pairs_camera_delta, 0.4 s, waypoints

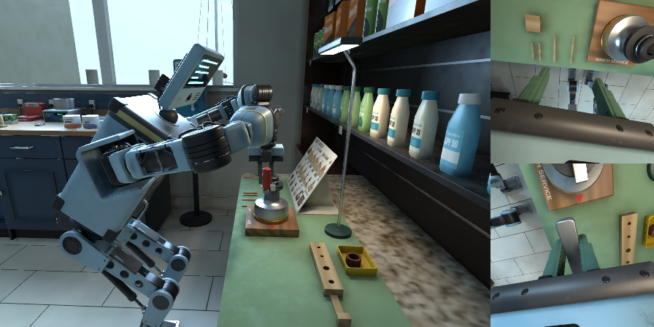R 68 56 976, 0 95 32, 100 1 -4, 22. L 68 -91 1244, 0 96 27, -16 27 -95, 68. Base. Camera 559, 1 -96 -28

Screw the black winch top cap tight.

R: position x=+25 y=-40 z=+53 rotation rx=+0.0 ry=+0.0 rz=-0.1 grip=-22 | L: position x=-7 y=-25 z=+24 rotation rx=+0.3 ry=-0.3 rz=+0.5 | base forward=-1 left=+0 turn_left=+0.0
